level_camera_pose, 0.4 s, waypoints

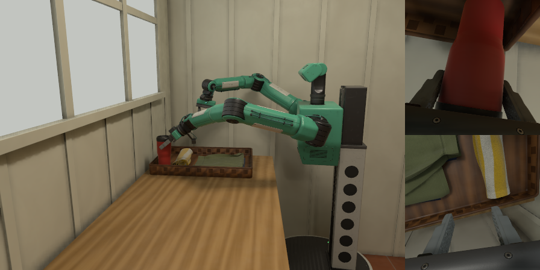R 1 325 1975, -18 98 3, -97 -18 16, 54. L -219 431 1753, -76 64 14, -17 1 -99, 78. Base. Camera 585, 0 21 98, 100 1 0
R500581744482598503403482516054 L445608688424564514483501401078 B500500500

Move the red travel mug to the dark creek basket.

L445610688424564514483501401060
